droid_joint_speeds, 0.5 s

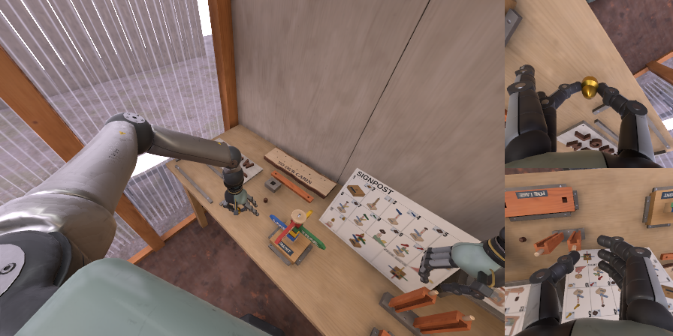R joints 109 69 -119 112 -77 13 66, 423 -357 290, -12 16 -98, 41 91 9, 27, tips 0 -23 145, 23 21 147, 0 22 147, -23 22 147. L joints 82 38 -119 87 -55 -4 71, 521 257 95, 0 -2 -100, -37 93 -2, 20, tips 0 21 144, 23 -85 142, 0 -17 146, -23 -79 145. Torso joints 927. Base. Camera 130 29 835, 64 26 -73, 37 -93 0

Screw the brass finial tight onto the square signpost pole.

[0.01, 0.00, 0.00, 0.00, 0.00, 0.01, 0.00, 0.78, 0.000, 0.000, 0.000, 0.000, 0.000, 0.000, 0.000, 0.000, 0.000, 0.000, 0.000, 0.000, 0.37, -0.03, 0.18, 0.40, -0.38, 0.16, 0.42, 0.95, 0.000, 0.000, 0.000, 0.000, 0.000, 0.000, 0.000, 0.000, 0.000, 0.000, 0.000, 0.000, -0.004, 0.000, 0.000, 0.000]
